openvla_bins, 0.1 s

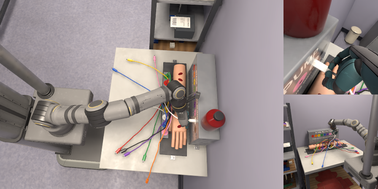R 216 122 943, 41 20 89, -7 98 -18, 0, tips 14 32 91, 16 46 93, 5 37 54. Base. Camera 1901, -1 -35 -94

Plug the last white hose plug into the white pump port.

128 128 128 128 128 128 15 128 126 128 128 130 128 128 128 130 128 128 128
